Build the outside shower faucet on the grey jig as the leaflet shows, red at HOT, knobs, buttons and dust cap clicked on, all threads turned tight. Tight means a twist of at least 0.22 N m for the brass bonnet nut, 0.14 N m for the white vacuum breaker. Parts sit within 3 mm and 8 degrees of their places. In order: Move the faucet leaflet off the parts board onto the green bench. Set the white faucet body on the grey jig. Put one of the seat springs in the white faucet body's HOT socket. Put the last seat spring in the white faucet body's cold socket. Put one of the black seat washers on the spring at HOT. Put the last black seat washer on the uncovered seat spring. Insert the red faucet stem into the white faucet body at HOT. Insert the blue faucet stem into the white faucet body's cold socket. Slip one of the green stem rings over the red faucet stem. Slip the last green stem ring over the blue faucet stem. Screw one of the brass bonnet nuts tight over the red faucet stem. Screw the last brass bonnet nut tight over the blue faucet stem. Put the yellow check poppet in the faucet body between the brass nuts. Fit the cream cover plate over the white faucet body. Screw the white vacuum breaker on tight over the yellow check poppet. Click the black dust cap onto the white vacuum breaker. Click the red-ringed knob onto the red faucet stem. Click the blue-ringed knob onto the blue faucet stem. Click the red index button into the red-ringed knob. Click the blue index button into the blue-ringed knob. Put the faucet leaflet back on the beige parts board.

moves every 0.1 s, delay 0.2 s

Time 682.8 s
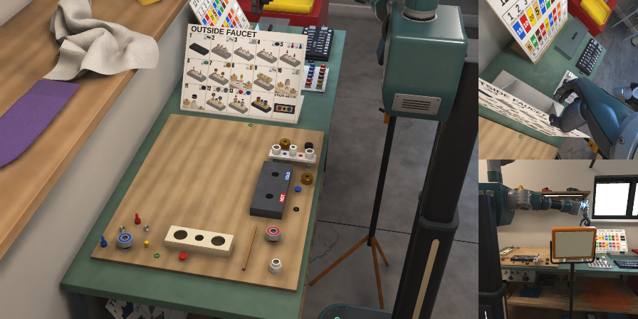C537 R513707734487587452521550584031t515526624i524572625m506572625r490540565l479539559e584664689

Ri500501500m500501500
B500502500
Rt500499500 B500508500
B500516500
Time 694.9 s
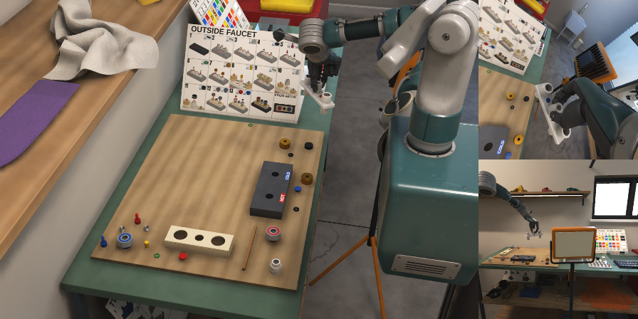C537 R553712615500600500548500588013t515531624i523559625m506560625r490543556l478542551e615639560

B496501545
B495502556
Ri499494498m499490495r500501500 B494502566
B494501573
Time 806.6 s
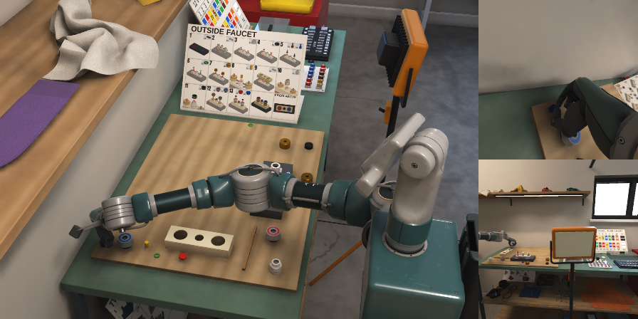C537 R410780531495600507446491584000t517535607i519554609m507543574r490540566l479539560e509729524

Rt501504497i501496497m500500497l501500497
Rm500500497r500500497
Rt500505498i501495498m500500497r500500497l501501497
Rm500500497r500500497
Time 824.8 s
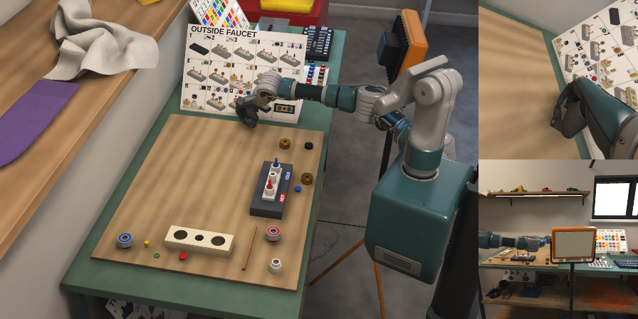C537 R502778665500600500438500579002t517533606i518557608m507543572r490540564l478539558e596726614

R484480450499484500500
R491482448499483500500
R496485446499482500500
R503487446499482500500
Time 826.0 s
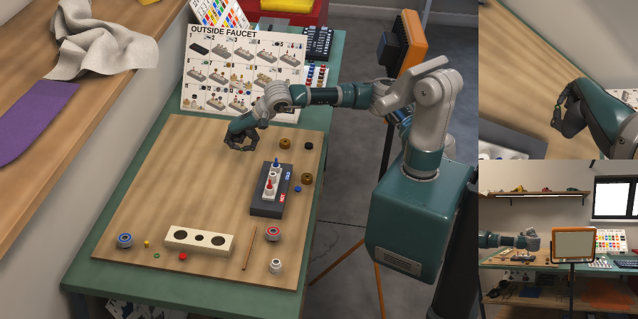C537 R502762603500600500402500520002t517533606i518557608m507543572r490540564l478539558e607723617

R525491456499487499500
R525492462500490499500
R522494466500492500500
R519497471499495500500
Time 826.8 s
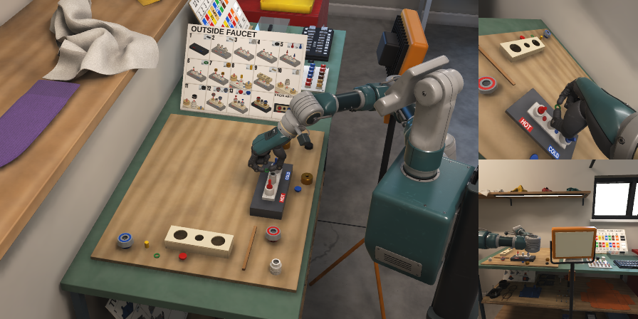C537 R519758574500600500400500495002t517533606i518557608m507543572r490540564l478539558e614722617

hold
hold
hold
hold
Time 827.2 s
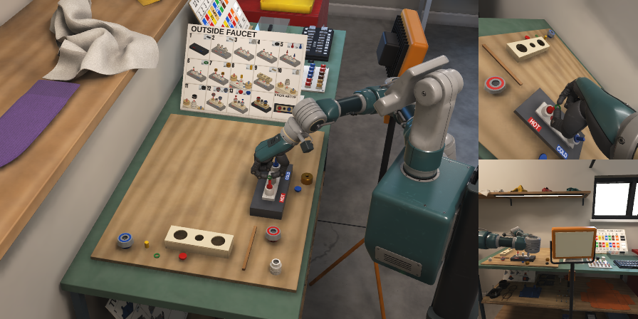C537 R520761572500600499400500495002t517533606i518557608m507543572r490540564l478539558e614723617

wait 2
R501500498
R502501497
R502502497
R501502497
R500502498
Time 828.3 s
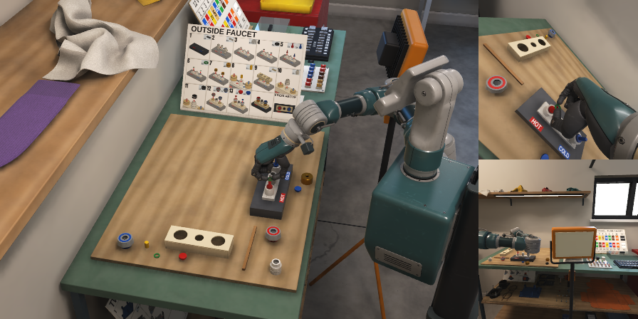C537 R520762572500600499400500495002t517533606i518557608m507543572r490540564l478539558e614723617

R499501499
hold
R500500498
hold
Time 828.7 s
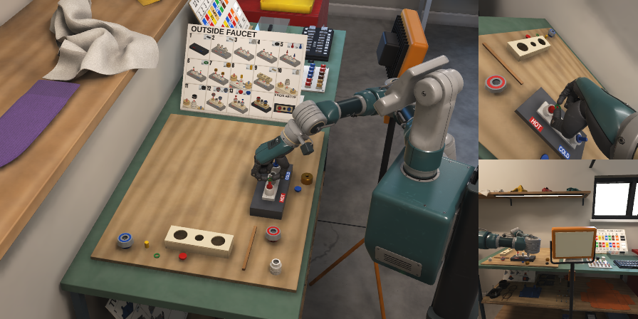C537 R520762572500600499400500495002t517533606i518557608m507543572r490540564l478539558e614724617

R501500497
R502500498
R502500499
R501500500
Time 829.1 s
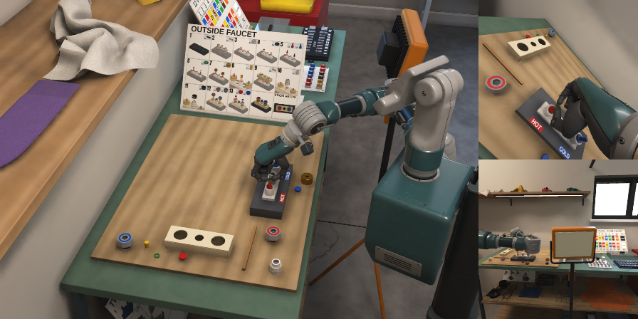C537 R520763571500600499400500495002t517533606i518557608m507543572r490540564l478539558e614724617

R499500500
hold
R499500498
R500501498
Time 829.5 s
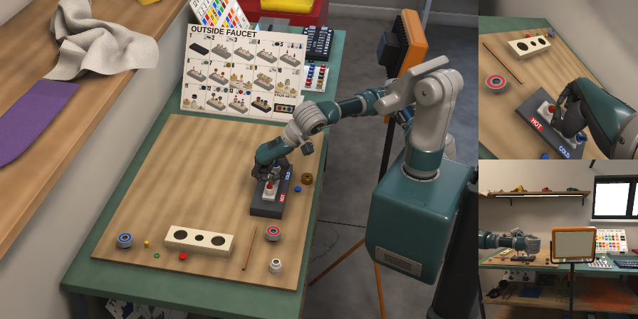C537 R520763572500600499400500495002t517533606i518558608m507543572r490540564l478539558e614724617

R501501498501500500500
hold
hold
hold
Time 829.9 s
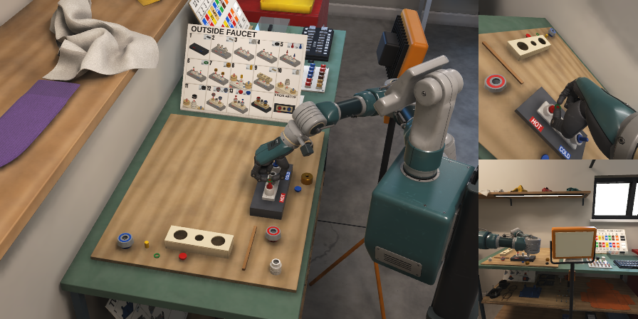C537 R520763572500600500400500495003t517533606i518558608m507543572r490540564l478539558e614724617

hold
hold
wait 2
R500501498
R500503498
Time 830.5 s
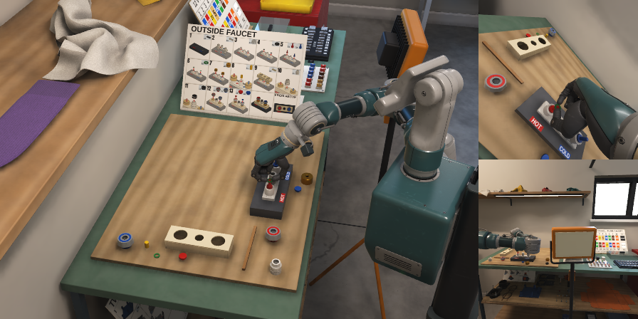C537 R520763572500600500400500495003t517533606i518558608m507543572r490540564l478539558e614724617

R500506498
R501507499
R501506499
R500505499
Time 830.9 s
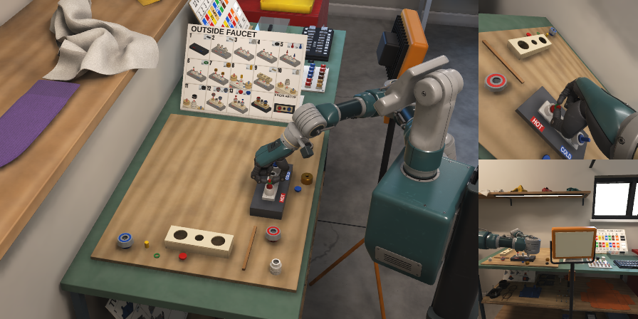C537 R520765572500600500400500495003t517533606i518558608m507543572r490540564l478539558e614725617

R500504498
R500503498
Ri500499500
Rt500499500i500501500
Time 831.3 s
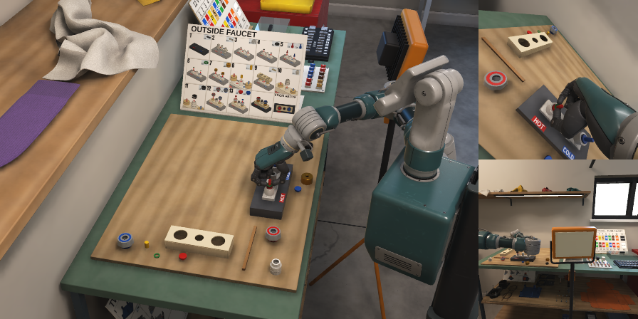C537 R520767572500600500400500495003t517533607i518559609m507543572r490540564l478539558e615725617

Rt500498500
Rt500497501i500502500
Rt500498500i499505500m500500501r500500501l500500501
hold
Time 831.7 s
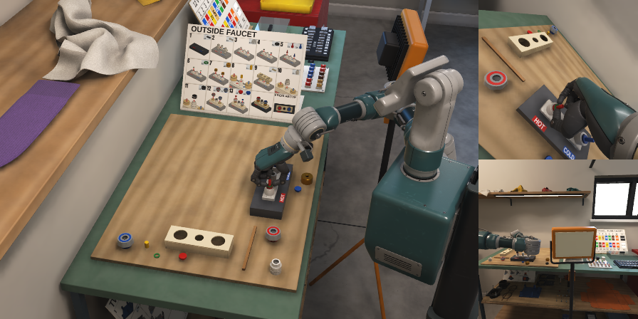C537 R520767572500600500400500495006t517531607i518560609m507543572r490540564l478539558e615726617

Ri500503499m500500502
R500499499r500500501l501500501
R500495499
R500489499t500501500
R500484498
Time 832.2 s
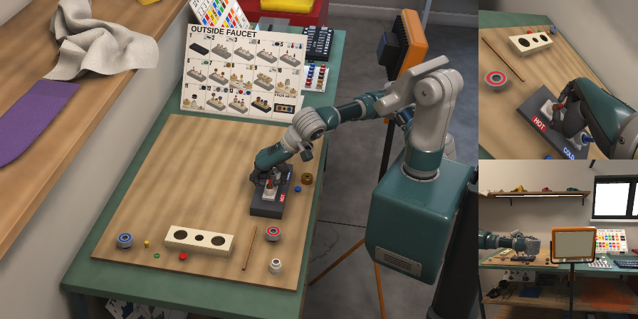C537 R520767572500600500400500495009t517530606i518564608m507543574r490540566l479539559e615725617

R500482498
R500483498
R500486498e502491502
R501491499
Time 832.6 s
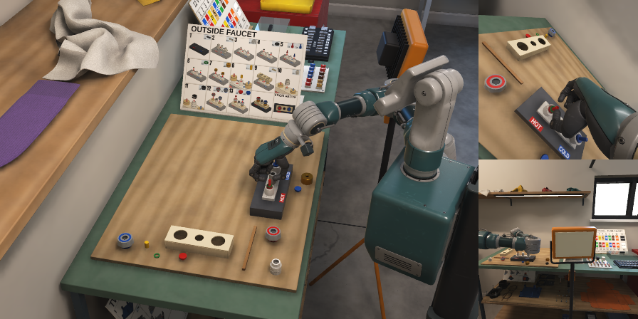C537 R520761572500600500400500495008t517531606i518564608m507543574r490540566l479539559e614723617

R501496499
hold
hold
hold
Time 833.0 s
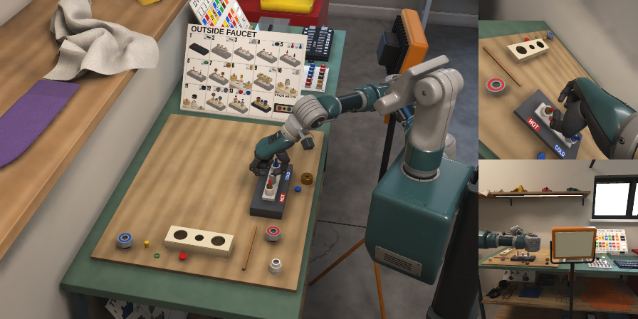C537 R520758572500600500400500495008t517531606i518564608m507543574r490540566l479539559e614721617

R492500492t500496500i499503500
R482500486
R471500478
R465500474i500501500
R460500469
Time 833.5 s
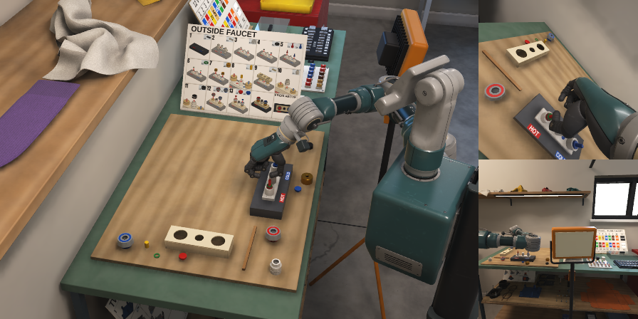C537 R514758567501600500400501495013t517527606i517567608m507543574r490540566l479539559e605722617

R456499466
R454499465
R453499465500500501500
R454500465
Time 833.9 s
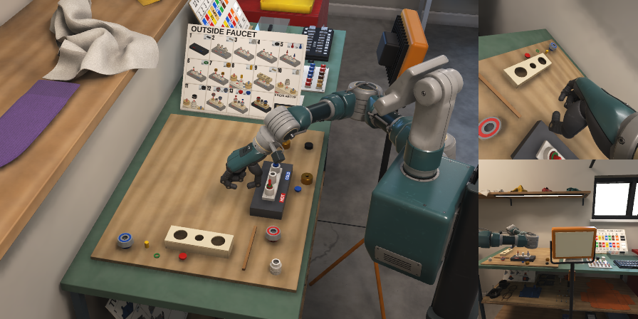C537 R496758554501600500400501495013t517527606i517567608m507543574r490540566l479539559e582724610

R453499465
R453499465
R453500464
R454501465
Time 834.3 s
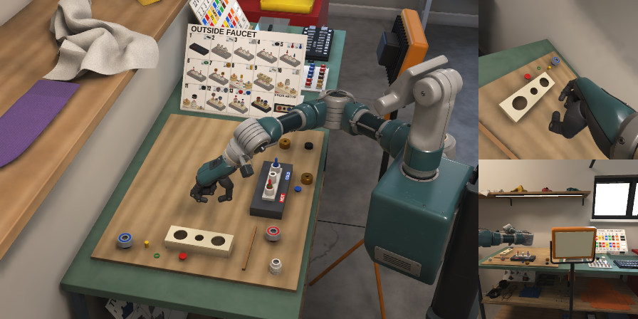C537 R477758540501600499400501495013t517527606i517567608m507543574r490540566l479539559e562723598

R454503466
R457510470
R461518473
R469526481501500501500
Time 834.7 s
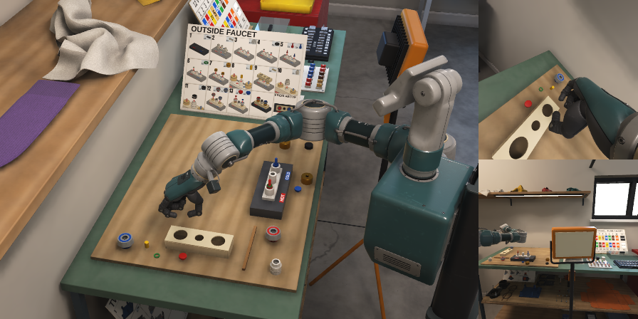C537 R459760527501600499400501495013t517527606i517567608m507543574r490540566l479539559e547722582

R477530488
R486531495
R491529498
R495523499
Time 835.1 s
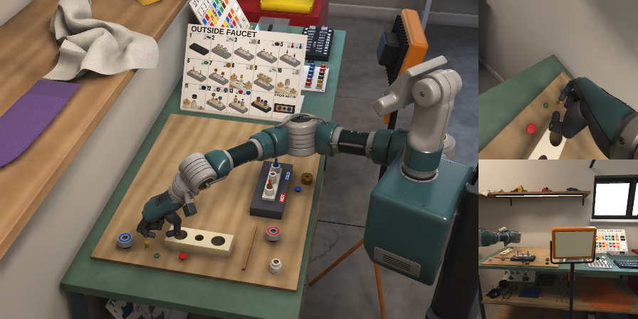C537 R449771521501600500400501495013t517527606i517567608m507543574r490540566l479539559e541726572

R497518499e498502496
R498509499e500498499
Re499497499
hold
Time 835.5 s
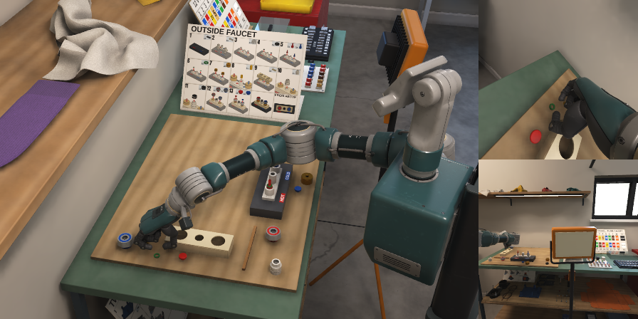C537 R447778521501600500400501495013t517527606i517567608m507543574r490540566l479539559e540728570

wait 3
R501500500
R502500500
hold
hold
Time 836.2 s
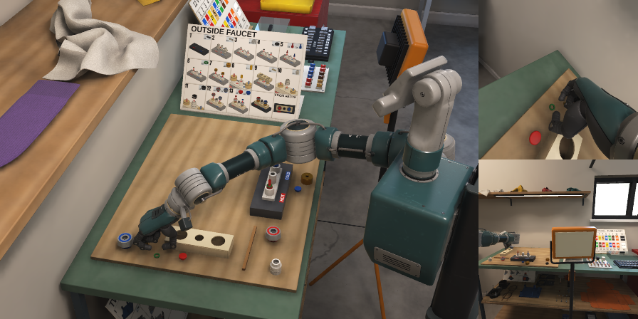C537 R447779521500600500400500495013t517527606i517567608m507543574r490540566l479539559e540728570

hold
R500501499
R500503499
R499504498
R499504498
R499504498
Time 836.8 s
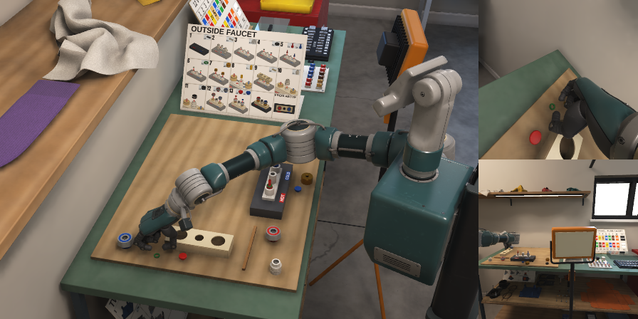C537 R447779521501600500400500495013t517527606i517567608m507543574r490540566l479539559e540728570

R499505499
R499505499
R500505498
R500505498
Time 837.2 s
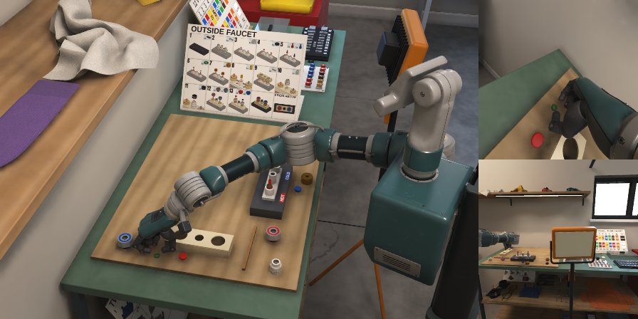C537 R446781521501600500400501495013t517527606i517567608m507543574r490540566l479539559e540729569

R501505499
R501505499
R501504499
R501504499
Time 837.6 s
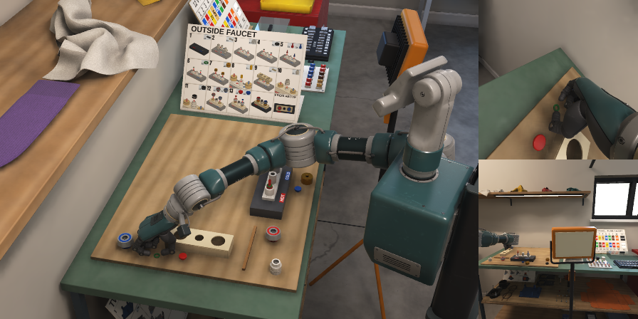C537 R446784520500600500400500495013t517527606i517567608m507543574r490540566l479539559e540730568

R501504500
R501505500
R501499499
hold
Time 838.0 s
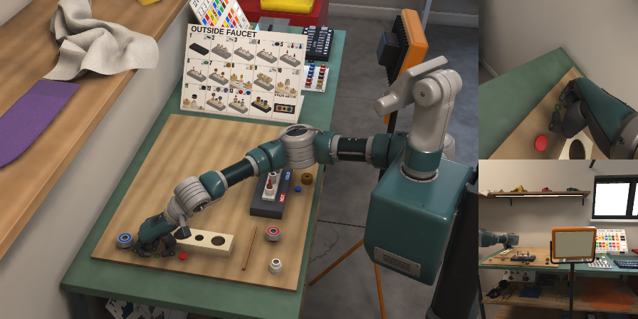C537 R445785520500600500400500495013t517527606i517567607m507543574r490540566l479539559e540731568

hold
hold
hold
hold
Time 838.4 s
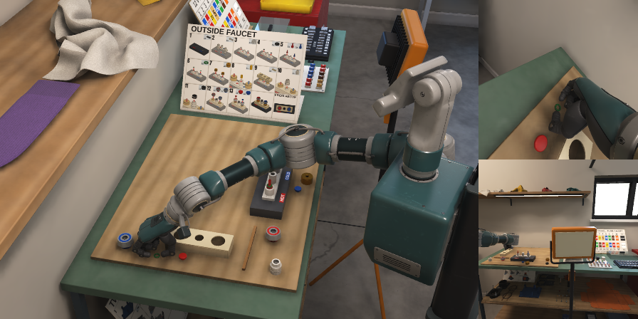C537 R445784520500600500400500495013t517527606i517567608m507543574r490540566l479539559e540730568

R501500500t500504500i500496500
Rt500505500i500495500
hold
Ri501495500
Rt500501500i501495500
Rt500502500i501495500
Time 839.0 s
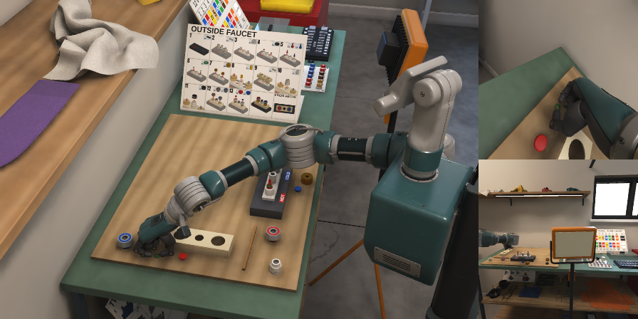C537 R445784520500600500400500495007t518531606i518563608m507543574r490540566l479539559e540730568

Rt500503500i500495500
Rt500501500i499500500
Rt500499499i500500499m500500499r500500499l500500499
Rt500500499i500498499
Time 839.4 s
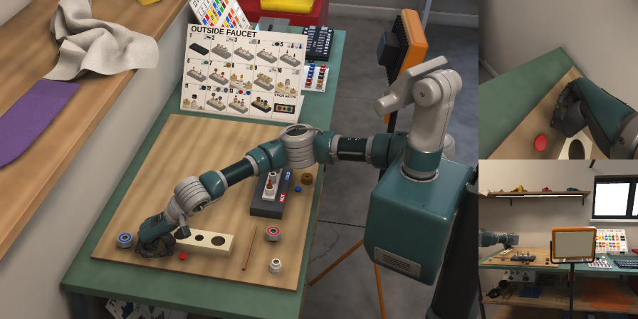C537 R445784520500600500400500495003t517533607i518558608m507543574r490540566l479539559e540730568

Rm500500498
Rr500501499l500500499
hold
Ri500499500
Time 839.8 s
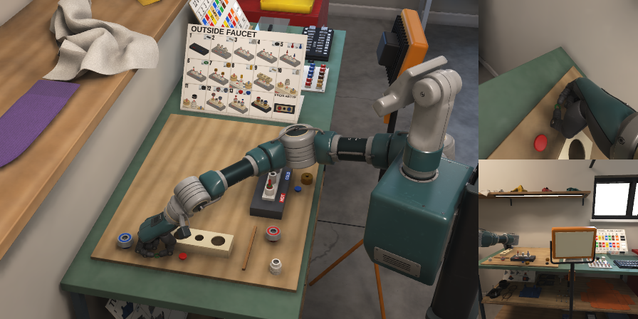C537 R445784520500600500400500495003t517533606i518558608m507543573r490540565l479539559e540730568

R501493499
R502483500
R507472505t500501500
R514466511
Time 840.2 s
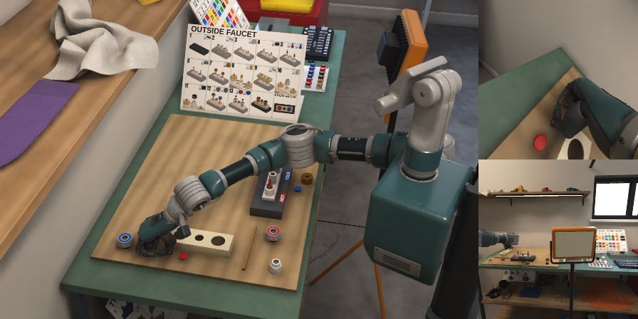C537 R446782520501600500400501495003t517533606i518558608m507543572r490541564l478539558e540729569

R524469522500503500500
R534476530500506500500
R541485536500510500500
R543489538500513500500
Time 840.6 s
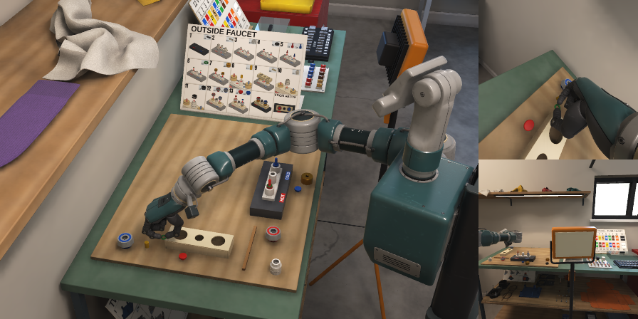C537 R454770528500600500400500499002t517533607i518558608m507543572r490541564l478539558e545723581

R543492538500516500500e533499536
R543493538500518500500e533500532
R543493537500519499500e533501528
R542493537500520499500e532497525
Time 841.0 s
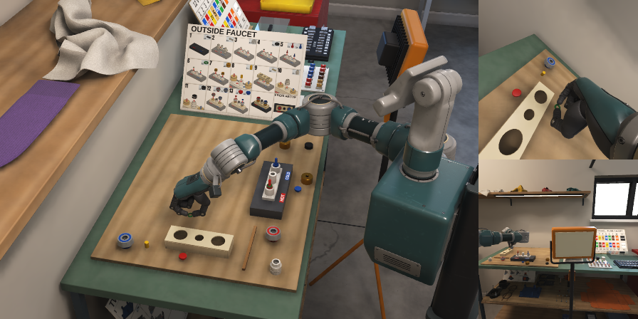C537 R471766544499600500402499519002t517533607i518558608m507543572r490541564l478539558e559722596

R542493536500520499500e531497522
R541494536500521500500
R541493536500521500500
R541493537500521499500
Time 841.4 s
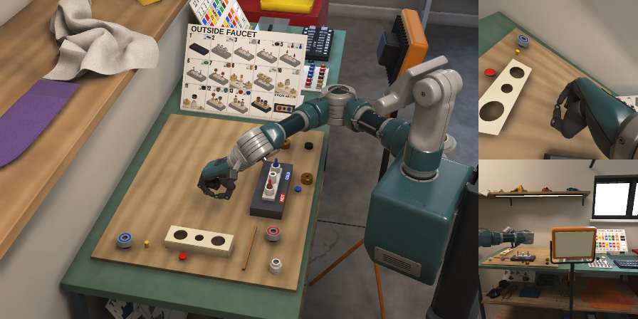C537 R488764560499600500411499545002t517533607i518558608m507543572r490541564l478539558e572721606

R542492537500520499500
R542492537501520499500
R541493536501518499500
R539494535500516499500
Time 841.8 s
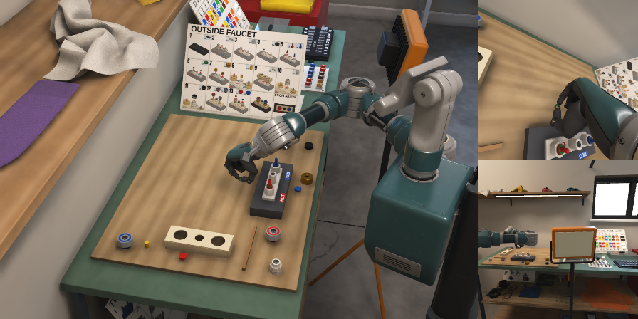C537 R504761575499600500427500568002t517533607i518558608m507543572r490541564l478539558e587719613

R536494532500514499500
R532495528500511500500
R527497524501508500500
R523500521500505499500i500498499
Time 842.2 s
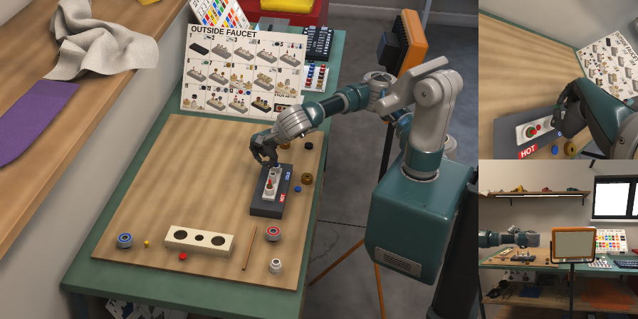C537 R519759589499600500442500581002t517533607i518558608m507543572r490541564l478539558e602718617

R517504515500503499500
R510508510
R504507505
hold
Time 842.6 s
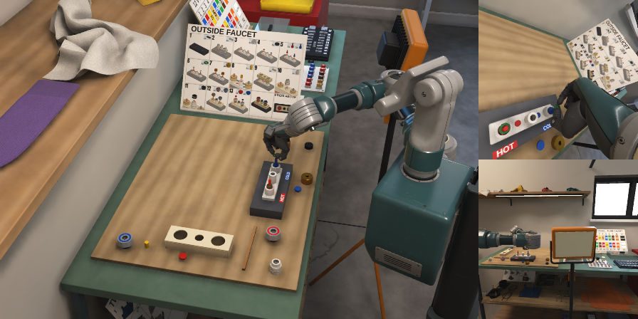C537 R526760596500600499446500584002t518533607i518557608m507543572r490541564l478539558e612718618

hold
hold
R501500498
hold
hold
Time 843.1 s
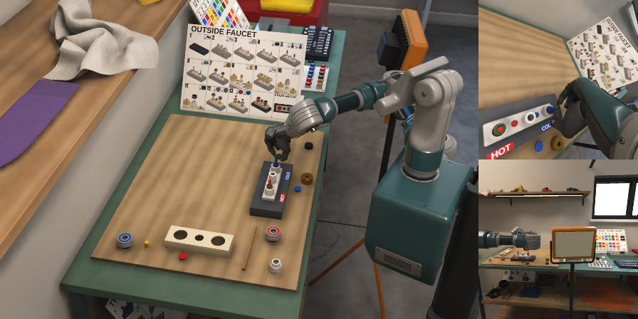C537 R526761597500600500446500584002t518533607i518557608m507543572r490541564l478539558e612718618

hold
hold
hold
R499499498
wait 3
R500500497
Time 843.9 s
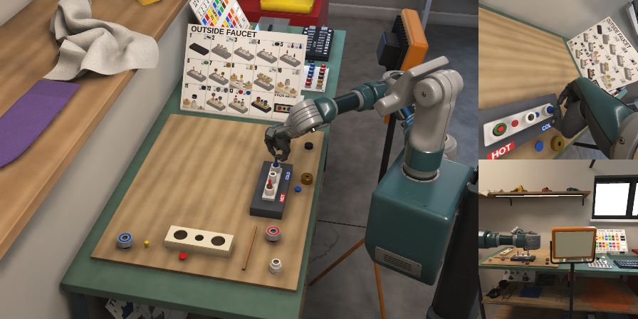C537 R526761597500600500446500584002t518533607i518557608m507543572r490541564l478539558e612718618

R499500496
hold
R500501498
hold
R501502500
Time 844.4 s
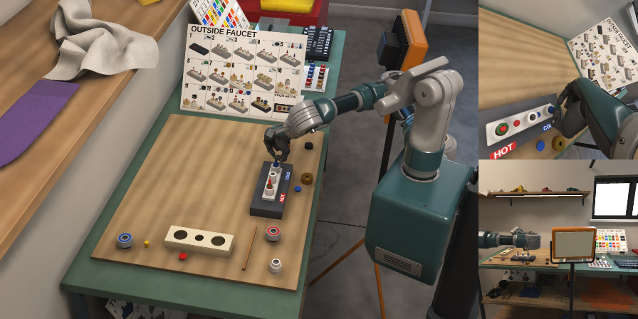C537 R525761596500600500446500584002t518533607i518557608m507543572r490541564l478539558e611718618

hold
hold
R500500499
R500501499
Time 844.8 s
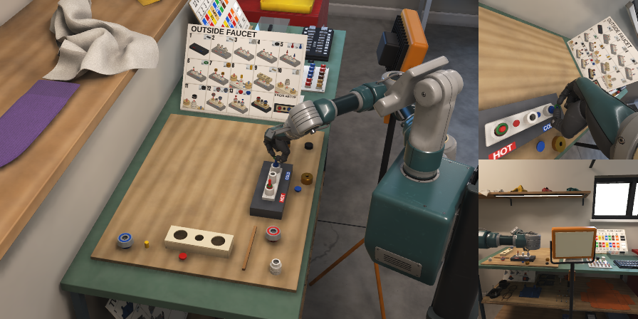C537 R525762597500600500446500584002t518533607i518557608m507543572r490541564l478539558e612719618

hold
hold
R500500498
R500500497
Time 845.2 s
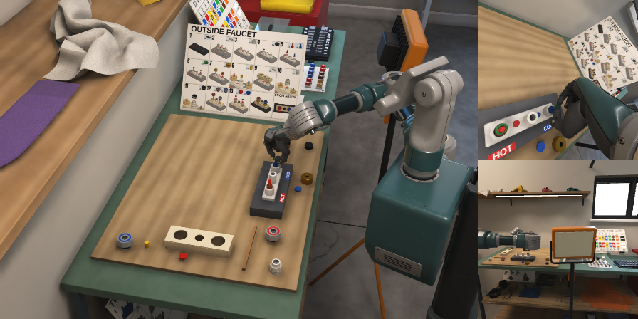C537 R525762597500600500446500584002t518533607i518557608m507543572r490541564l478539558e612719618

hold
R501500498
R502500499
R502500500
